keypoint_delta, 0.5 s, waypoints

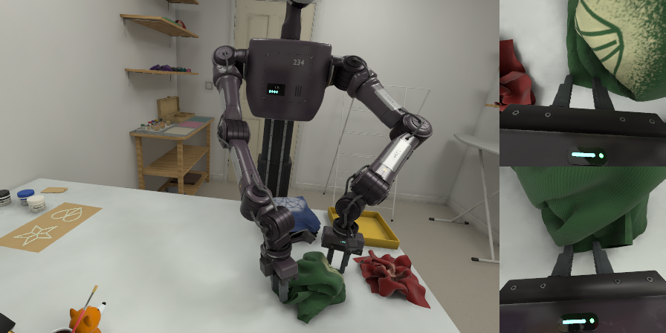R 117 532 522, 14 99 -1, 41 -6 -91, 30. L 300 530 624, -1 100 0, -97 -1 26, 30. Base. Camera 548, 2 34 94, 100 -7 0

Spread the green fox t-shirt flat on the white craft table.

R502502496507499482493500513 L494504502521500496486499506 B500500500
